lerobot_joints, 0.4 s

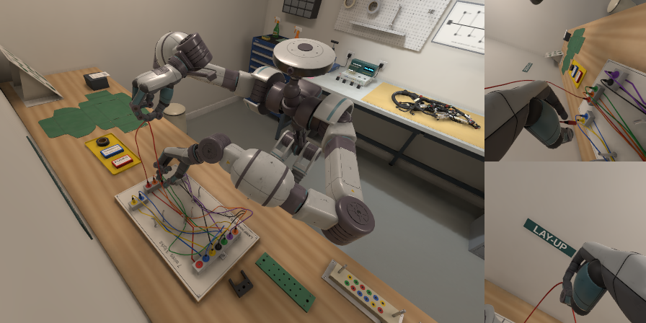R joints 138 45 -74 115 -126 87 -114, 767 -121 411, 42 -1 -91, 91 0 42, 0, tips 24 51 134, 28 65 136, 9 56 78. L joints 115 34 -74 110 68 -51 -22, 765 -90 181, 60 -11 -79, 1 99 -13, 10, tips 21 -37 153, 23 -80 155, 9 -54 93. Torso joints 353. Base. Camera 1007 428 777, -59 -45 -67, -67 73 11
{"right_j1.pos": 138.4, "right_j2.pos": 45.5, "right_j3.pos": -73.7, "right_j4.pos": 114.9, "right_j5.pos": -126.2, "right_j6.pos": 87.1, "right_j7.pos": -114.3, "right_grip.pos": 0, "right_thumb_x.pos": 23.9, "right_thumb_y.pos": 51.0, "right_thumb_z.pos": 133.9, "right_index_x.pos": 27.7, "right_index_y.pos": 65.1, "right_index_z.pos": 135.8, "right_middle_x.pos": 9.0, "right_middle_y.pos": 55.6, "right_middle_z.pos": 78.4, "left_j1.pos": 115.4, "left_j2.pos": 34.5, "left_j3.pos": -73.7, "left_j4.pos": 109.8, "left_j5.pos": 67.9, "left_j6.pos": -50.6, "left_j7.pos": -22.0, "left_grip.pos": 8, "left_thumb_x.pos": 21.5, "left_thumb_y.pos": -36.9, "left_thumb_z.pos": 153.2, "left_index_x.pos": 23.3, "left_index_y.pos": -79.7, "left_index_z.pos": 155.0, "left_middle_x.pos": 8.9, "left_middle_y.pos": -54.0, "left_middle_z.pos": 93.1, "t1.pos": 352.7, "forward.pos": 0.0, "left.pos": 0.0, "turn_left.pos": 0.0}

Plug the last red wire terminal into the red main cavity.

{"right_j1.pos": 138.4, "right_j2.pos": 45.5, "right_j3.pos": -73.7, "right_j4.pos": 115.0, "right_j5.pos": -126.2, "right_j6.pos": 87.1, "right_j7.pos": -114.3, "right_grip.pos": 0, "right_thumb_x.pos": 27.8, "right_thumb_y.pos": 73.2, "right_thumb_z.pos": 119.2, "right_index_x.pos": 32.6, "right_index_y.pos": 44.2, "right_index_z.pos": 121.0, "right_middle_x.pos": 9.0, "right_middle_y.pos": 55.4, "right_middle_z.pos": 79.0, "left_j1.pos": 115.3, "left_j2.pos": 34.4, "left_j3.pos": -73.7, "left_j4.pos": 109.4, "left_j5.pos": 67.9, "left_j6.pos": -50.4, "left_j7.pos": -22.3, "left_grip.pos": 3, "left_thumb_x.pos": 21.5, "left_thumb_y.pos": -42.1, "left_thumb_z.pos": 152.7, "left_index_x.pos": 23.7, "left_index_y.pos": -72.9, "left_index_z.pos": 154.6, "left_middle_x.pos": 8.9, "left_middle_y.pos": -53.9, "left_middle_z.pos": 93.1, "t1.pos": 352.7, "forward.pos": 0.0, "left.pos": -0.1, "turn_left.pos": 0.0}
